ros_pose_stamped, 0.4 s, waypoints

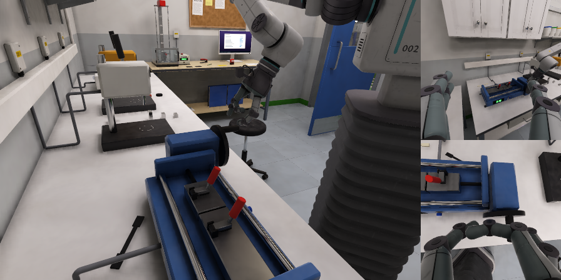R 268 -484 1077, 24 -42 -88, -70 -70 14, 27, tips 0 -29 139, 12 -21 106, -12 51 147. L 442 97 1350, 38 -92 -7, -93 -38 -4, 126, tips 0 75 145, 12 -74 147, -12 -74 147. Camera 888 -318 1316, -83 -33 -44, -38 93 3
right_pose: {position: {x: 0.2682, y: -0.4840, z: 1.0767}, orientation: {x: 0.901, y: -0.356, z: 0.193, w: 0.157}}
right_gripper: {position: 0.0266}
right_thumb: {thumb_x: 0.0000, thumb_y: -0.0287, thumb_z: 0.1388}
right_index: {index_x: 0.0115, index_y: -0.0209, index_z: 0.1059}
right_middle: {middle_x: -0.0115, middle_y: 0.0509, middle_z: 0.1466}
left_pose: {position: {x: 0.4419, y: 0.0967, z: 1.3504}, orientation: {x: 0.600, y: -0.419, z: 0.573, w: 0.369}}
left_gripper: {position: 0.1261}
left_thumb: {thumb_x: 0.0000, thumb_y: 0.0752, thumb_z: 0.1454}
left_index: {index_x: 0.0115, index_y: -0.0741, index_z: 0.1465}
left_middle: {middle_x: -0.0115, middle_y: -0.0741, middle_z: 0.1465}

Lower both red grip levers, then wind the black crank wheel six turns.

right_pose: {position: {x: 0.2298, y: -0.4922, z: 1.0249}, orientation: {x: 0.901, y: -0.352, z: 0.191, w: 0.168}}
right_gripper: {position: 0.0265}
right_thumb: {thumb_x: 0.0000, thumb_y: -0.0285, thumb_z: 0.1396}
right_index: {index_x: 0.0115, index_y: -0.0202, index_z: 0.1063}
right_middle: {middle_x: -0.0115, middle_y: 0.0507, middle_z: 0.1466}
left_pose: {position: {x: 0.4415, y: 0.0970, z: 1.3500}, orientation: {x: 0.600, y: -0.419, z: 0.573, w: 0.369}}
